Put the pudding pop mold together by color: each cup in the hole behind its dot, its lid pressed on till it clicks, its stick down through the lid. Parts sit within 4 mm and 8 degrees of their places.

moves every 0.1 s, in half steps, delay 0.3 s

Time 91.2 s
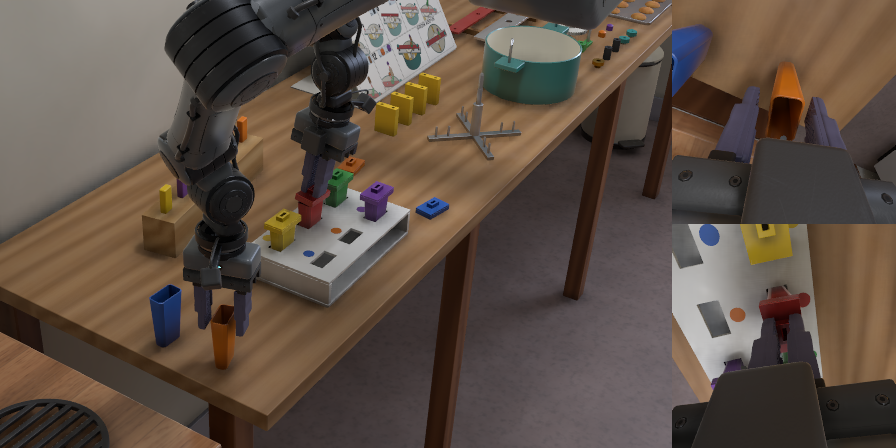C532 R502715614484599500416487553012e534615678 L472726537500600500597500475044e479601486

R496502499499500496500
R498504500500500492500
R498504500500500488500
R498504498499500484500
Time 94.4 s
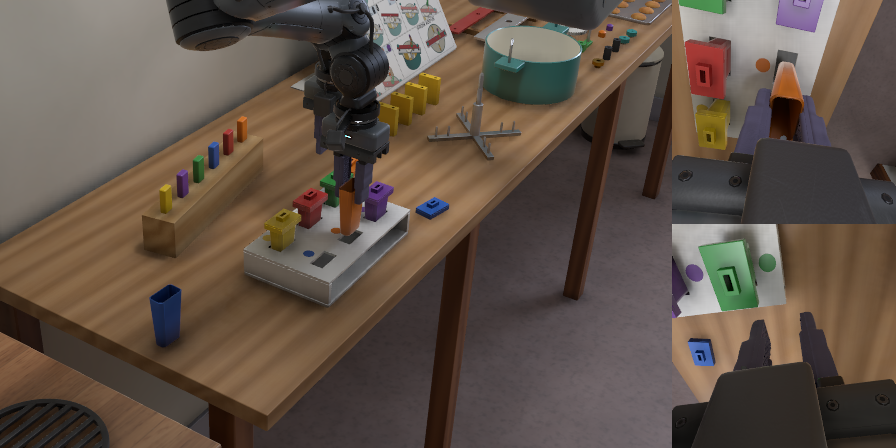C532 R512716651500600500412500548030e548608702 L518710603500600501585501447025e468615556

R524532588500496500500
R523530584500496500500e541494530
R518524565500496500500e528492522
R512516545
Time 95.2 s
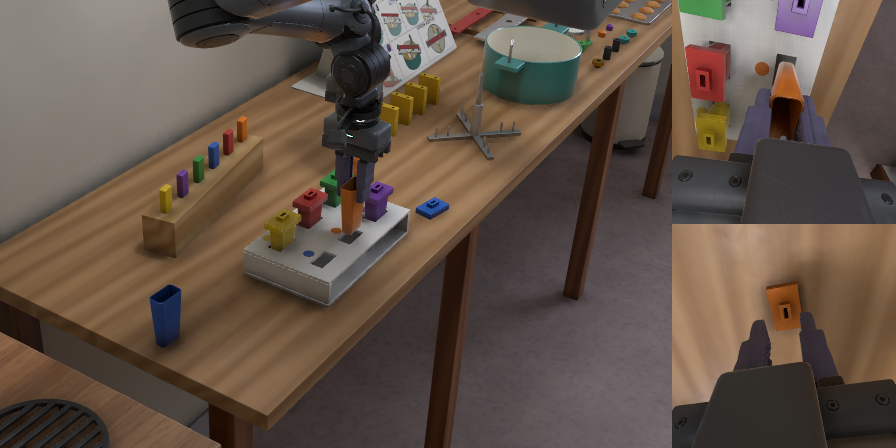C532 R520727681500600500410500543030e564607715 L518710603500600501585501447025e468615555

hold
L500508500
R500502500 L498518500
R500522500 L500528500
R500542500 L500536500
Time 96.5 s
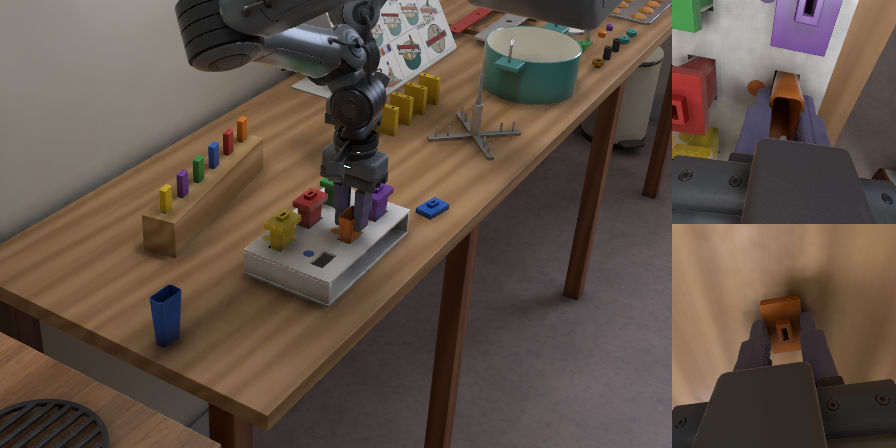C532 R520739681500600500410500543030e562615711 L518724603500600501585500447025e472622554

hold
L500502500
hold
hold
hold
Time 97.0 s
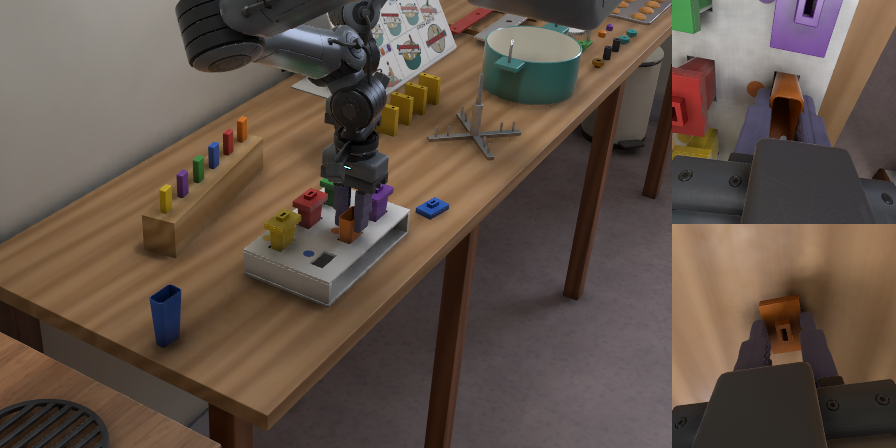C532 R520739681500600500410500544022e562615711 L518724603500600500585500447025e472622554

hold
hold
R500484490 L498476498
R501466476 L495452495
R497454453e489478502 L473442481e475458479
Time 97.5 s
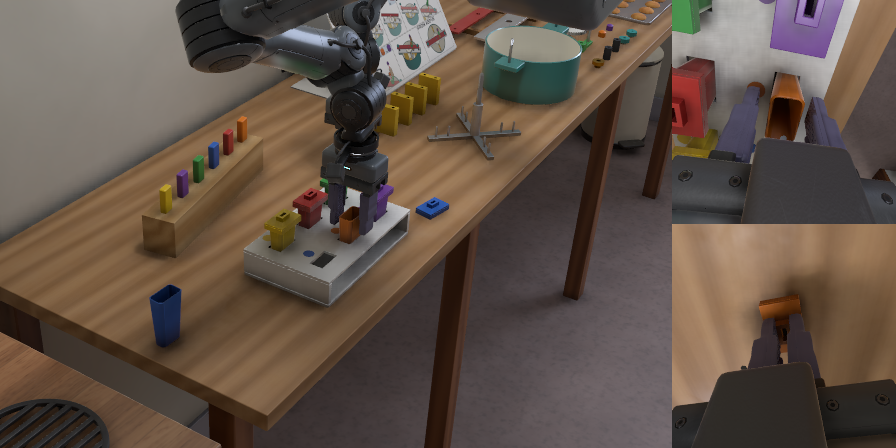C532 R520739681500600500410500544012e562615711 L518724603500600501585500447044e472622554

R499450431500502500500e479482494 L452446462498502500500e468448453
R496446416500504500500e474488489 L432470442e470454423
R498446414e470492484 L421494434500502500500
R498448414498504500500e464492477 L417502431500502500500
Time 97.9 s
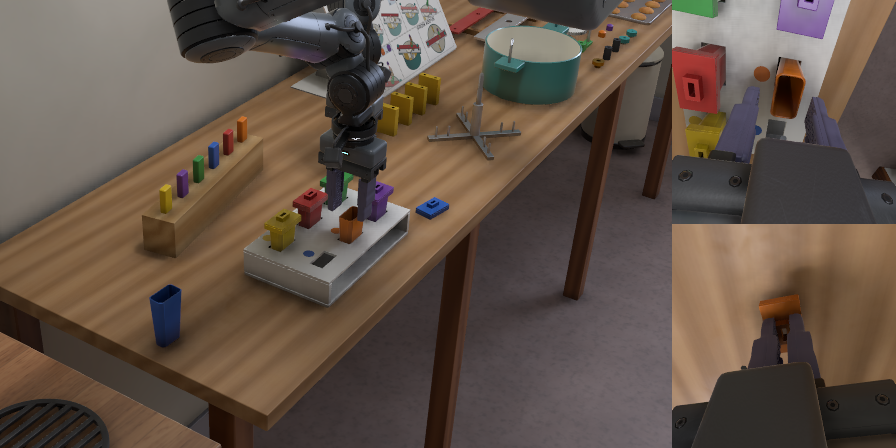C532 R520731674500600500410500544012e560611711 L514714600500600501585501447044e467614548

R498448416 L417504431500502500500
R498448416500504498500 L417504433500502500500
R498452412 L417504431500502500500
R497466408500504500500 L415504431500502500500
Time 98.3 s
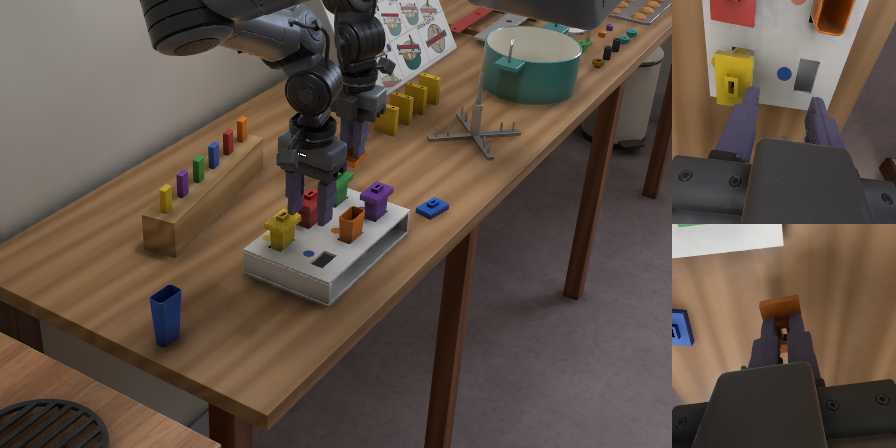C532 R519719654499600499412500547012e553609707 L497712586500600500584500445044e464606527

R498480406500504500500 L415504431500502500500e515472434
R500488402500504500500 L417504431500502500500e513468443
R499492400500504500500e446502420 L417504433500502500500
R498496402e443488414 L417504433500502500500
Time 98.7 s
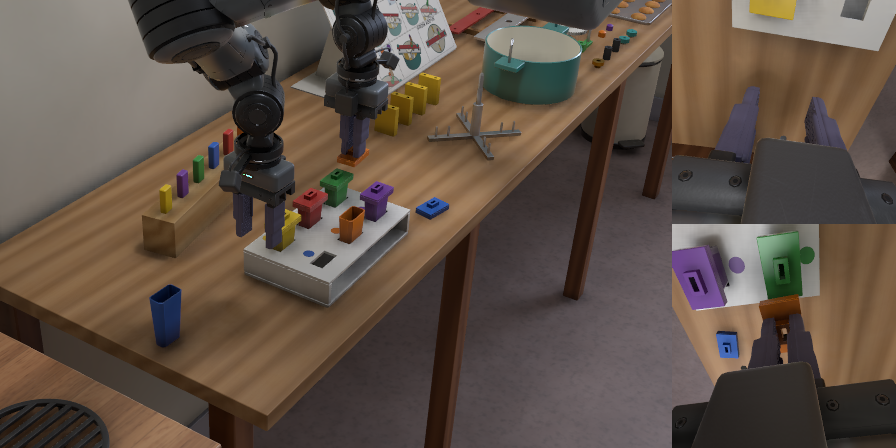C532 R519709635500600500413500549012e542611695 L478713570500600500583500444044e466599509

R495496407500502500500e457498416 L419504434500502502500
R498498426500504500500e474506434 L437504447500502500500
R500498449e479496451 L456502463500502500500
R501498476e488492477 L477500483
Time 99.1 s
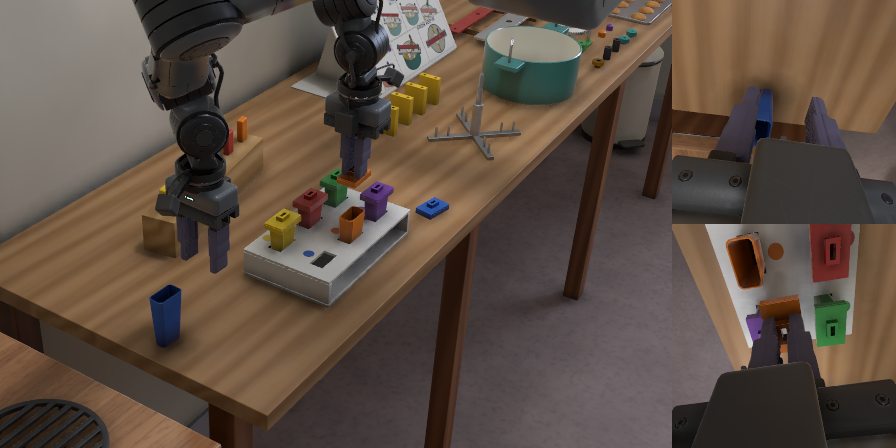C532 R518708612500600500414500551012e531611677 L459714555500600500582500443044e469595499

L493500497
hold
hold
R500516500499502504500 L502522500
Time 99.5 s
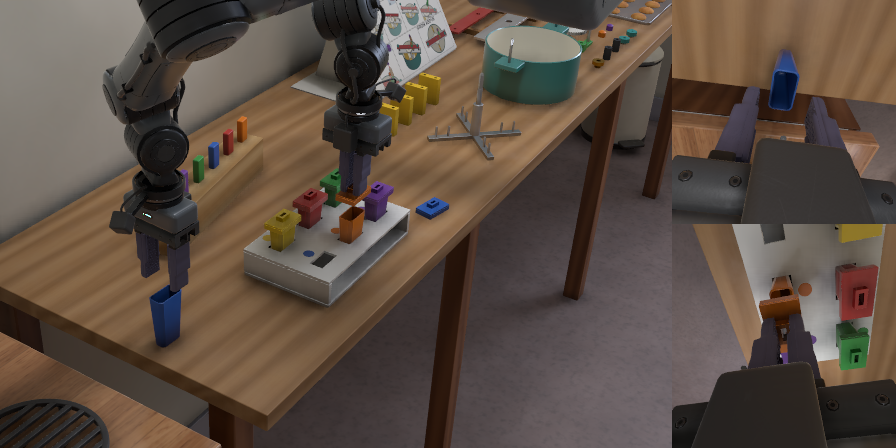C532 R518707603499600500415500553012e528610670 L451714548500600500581500442044e470594497

R502532502500502508500 L502542502500498500500
R503528505500502512500 L504546501
R502516502499502514500 L500538500
R504514501499500514500 L500528500
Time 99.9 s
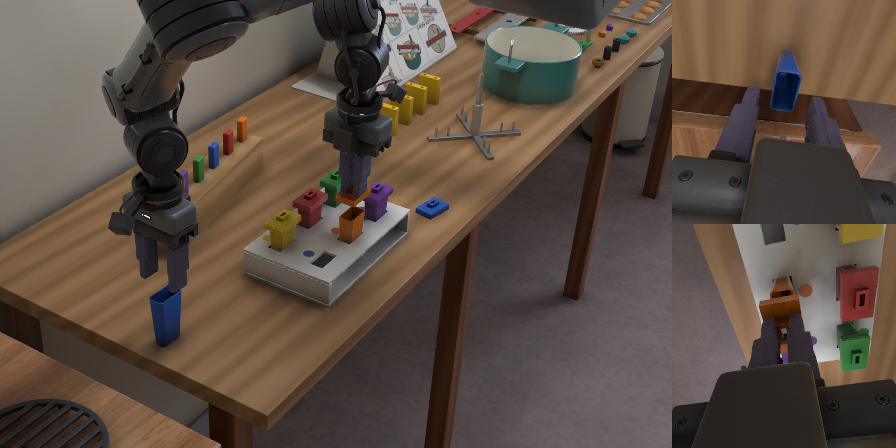C532 R518710603498600500415498553012e529612670 L451717548500600500581500442044e470596499

R504514499499500514500 L500516500
R502508500 L500508500
R498504500 L498502500500500500478
R496502499
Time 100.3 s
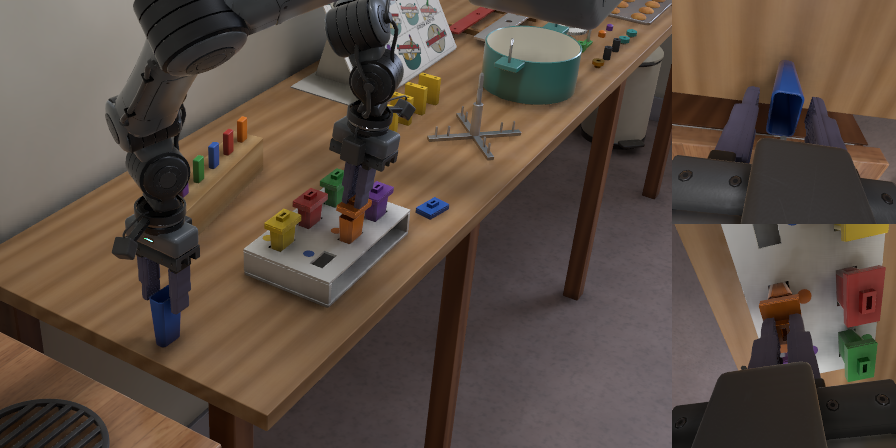C532 R519714603487599500416489554012e531615671 L451725548500600500582500442044e469600502

R496500499 L500500500
R494500499
R494500499
R496502499500500498500
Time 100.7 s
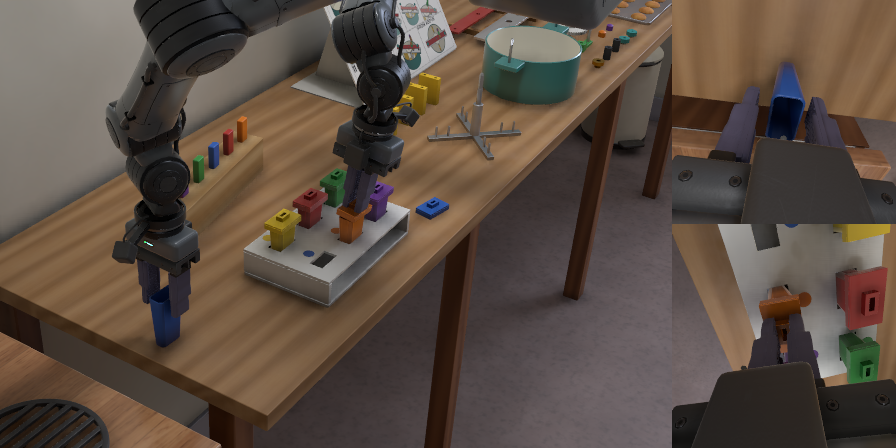C532 R519715603485599500417488554012e531615671 L451726548500600500582500442044e469600502

R498502500501500494500
R498504500501500486500
R498506500499500482500
R500506500499500484500
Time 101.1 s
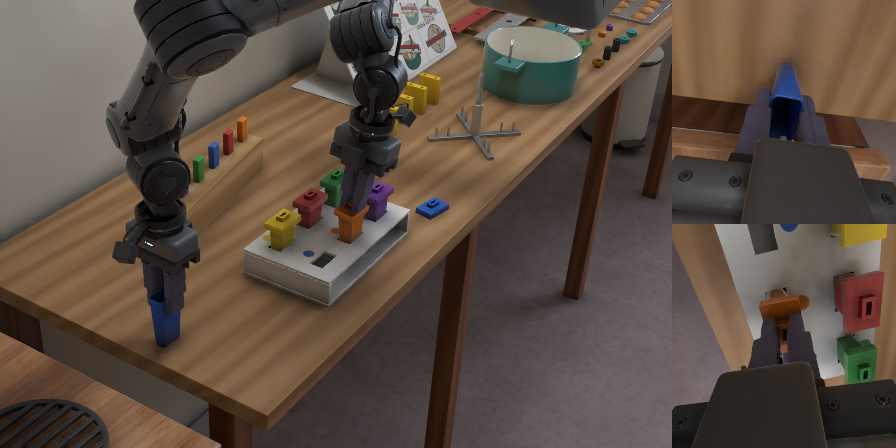C532 R518715603486599500417489554012e531615670 L451726548500600500582500442025e469600502

R504506501500500488500
R504510499
R502518500
R502524500
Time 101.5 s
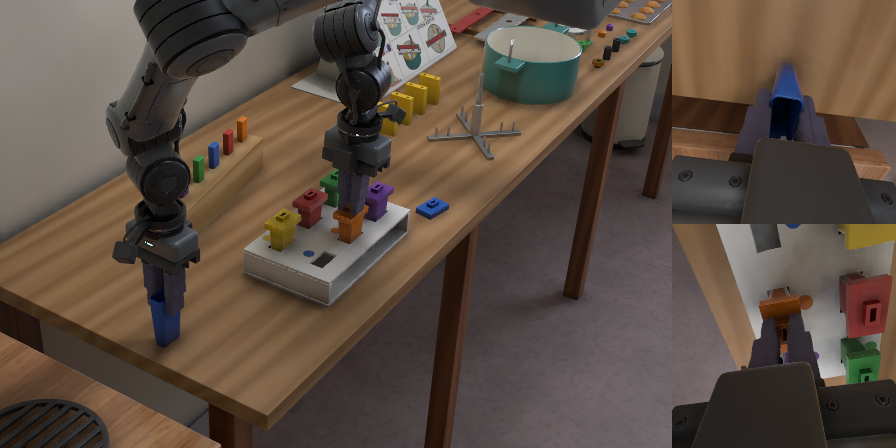C532 R518717603499600500416500554012e530616669 L451726548500600500582500442025e469600502

R504530501
hold
hold
R504514503e500500502 L515484507
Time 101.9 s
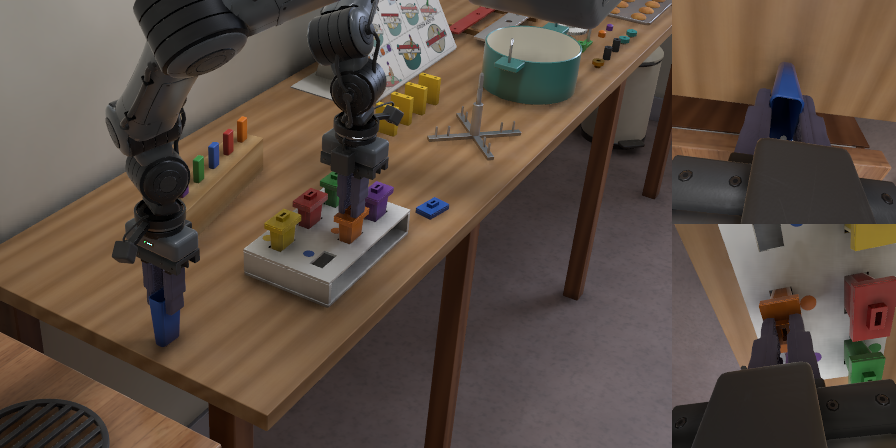C532 R518717603500600500416500554012e531616668 L451726549500600500582500442025e469600502

R504502503498500500518 L531470518
R502500502 L554466537500498500500
R502500500500500500500 L576470551
L585472557500498500500
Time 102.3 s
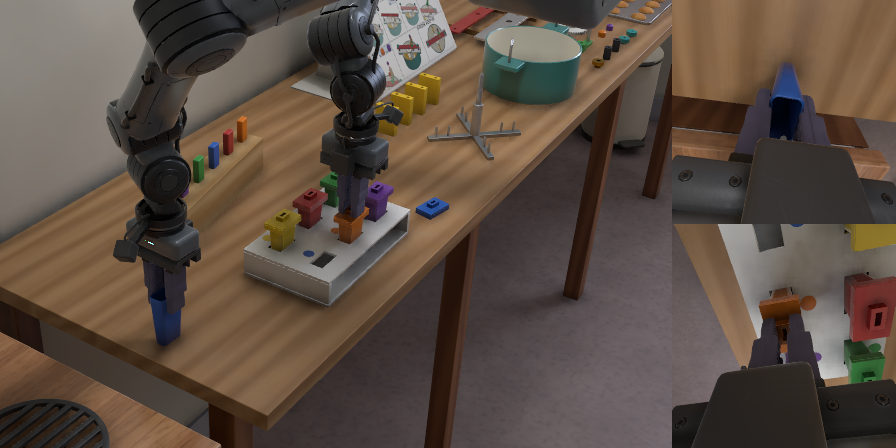C532 R518717603500600500416500554012e530615668 L453723550500600500582500442025e469599501

L585474557e488504530
L587474557500498500500e484506540
R502498502 L587474557500496500500e485512548
R507484507 L586476559e485518558
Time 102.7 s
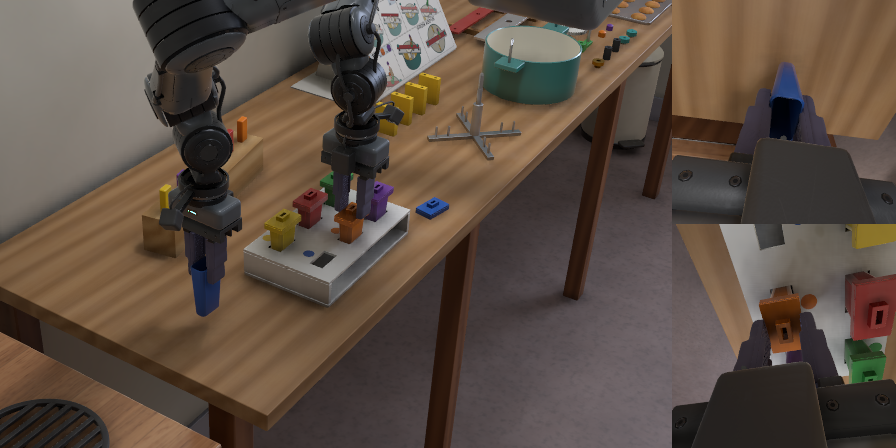C532 R518717603500600500416500554030e530615668 L469717561500600500583500444025e468599504

R515472517500502500500 L586480559e485522568
R533476541500506500500 L586490559500498498500e489530577
R554486561500508500500 L583496556e496534585
R564492571500508500500 L571500546500498500500e500530575
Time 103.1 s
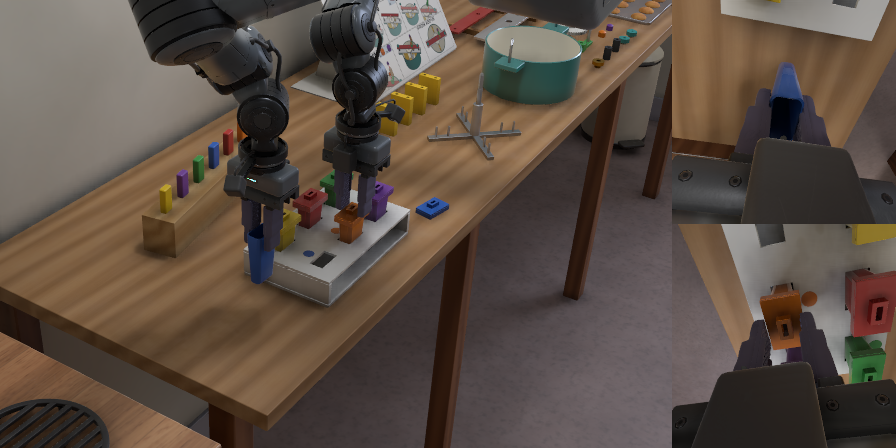C532 R519715604500600500416500554030e530614671 L489711574499600500584501445025e465603517

R564498569500508500500 L549502532
R563512567500508500500 L524500515
R561526567500508498500
R557536564500508498500e552508559 L500500500
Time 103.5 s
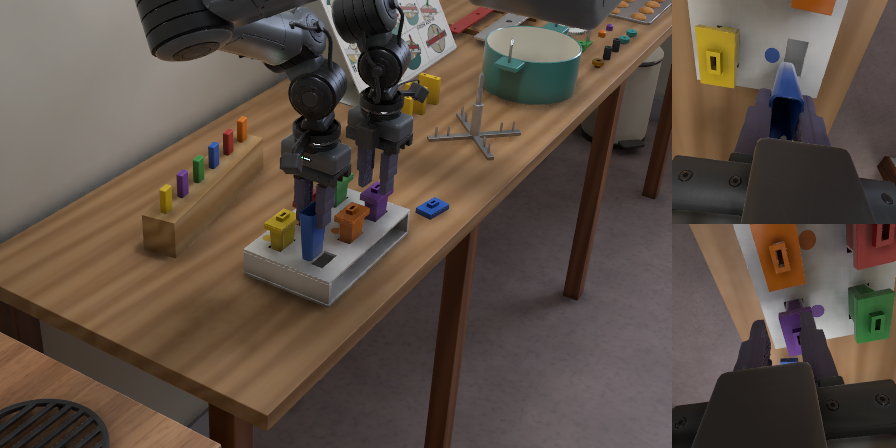C532 R531712618500600500419500559030e537612687 L506710585500600500584501446025e464609533

R557542564500508500500e557508556
R555544561500506500500e567514555
R552542557500506500500e585526555
R542534547500506500500e575520543
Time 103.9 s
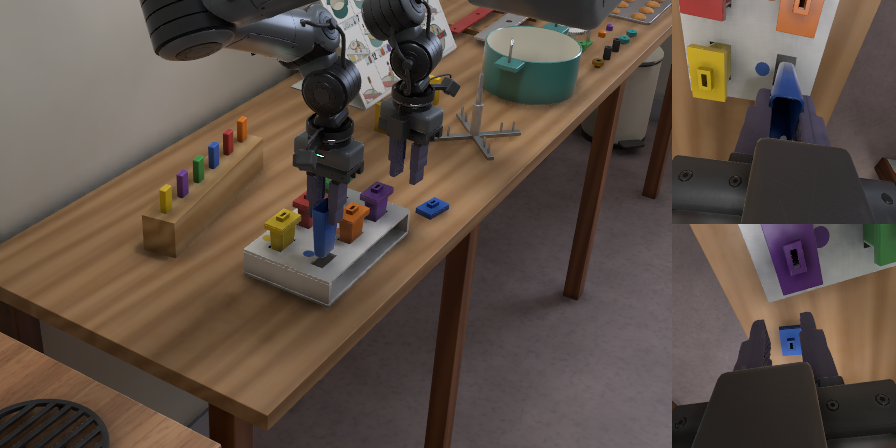C532 R544718632500600500423500564030e550614701 L507710586500600500585500447025e464610534

R530524534500504500500
R513512517
hold
hold
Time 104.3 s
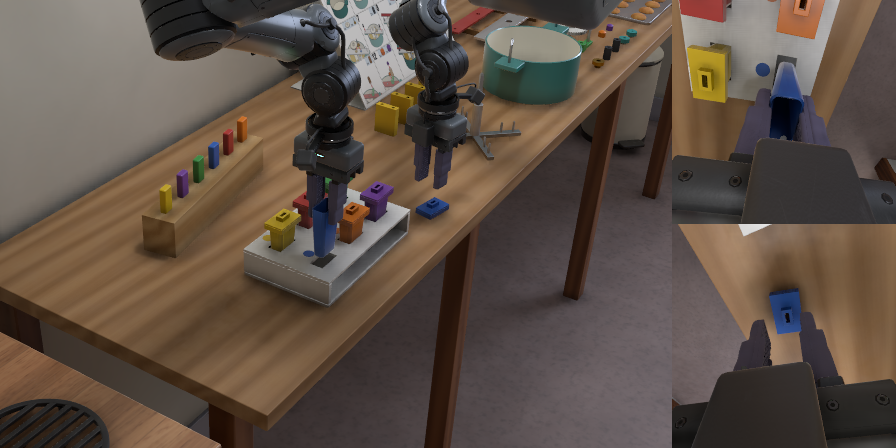C532 R555726644500600500426500567030e565618710 L507710586500600500584500446025e464610534

hold
L500508498
R498504500 L498518498500498500500
R498522500500502500500 L498528498
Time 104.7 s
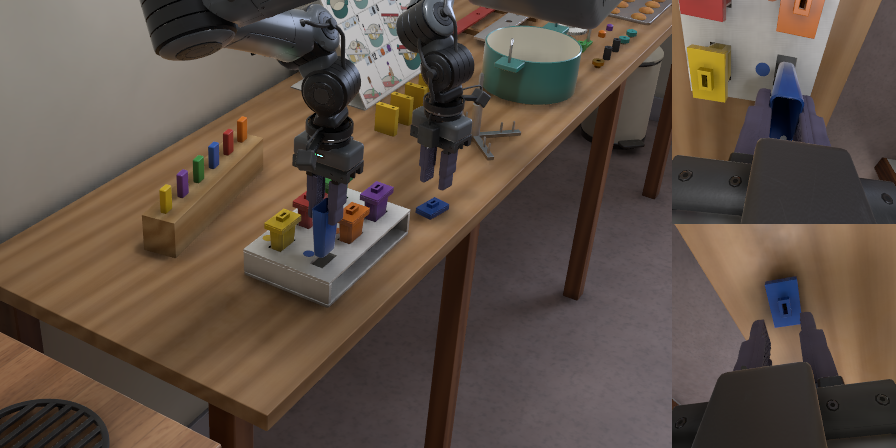C532 R556727645500600500426500567030e565618710 L507710586500600500584500446025e464610534

R498540500500504500500e516528493 L500536498
R498544500500504500500e526536493 L502542498
R500538500 L500540500
R500526500 L498530502
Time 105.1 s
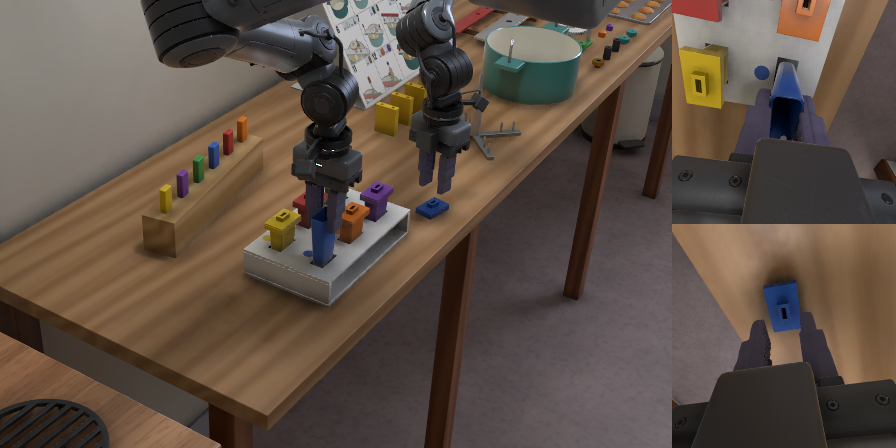C532 R556733645500600500427500569030e567621709 L507717586500600500585500447025e466613533

R500516500 L498522500
R500508500 L500512500
R500504500 L502504500
L500500500
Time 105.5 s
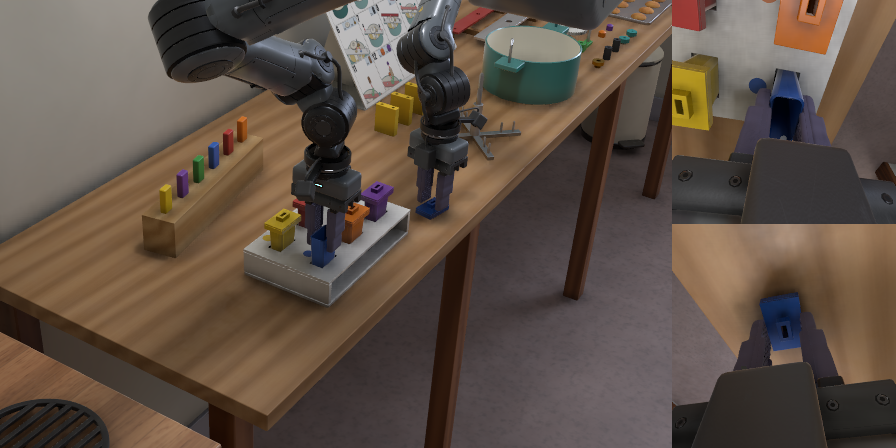C532 R556738645500600500428500569030e569625708 L507723586500600500585500447025e467617534

hold
R500500500500500500470 L500500500500500498519
hold
L500500500500500500500
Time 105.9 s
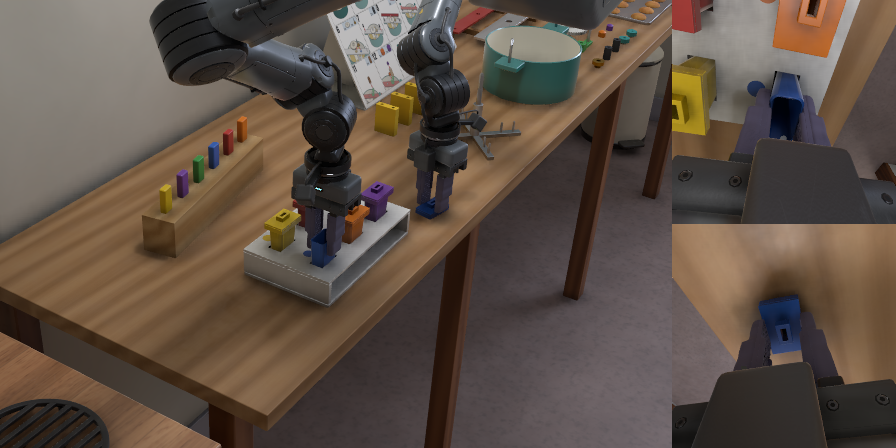C532 R556739645500600500428500569030e569626708 L507724586500600500585500447025e467617534

hold
hold
hold
hold
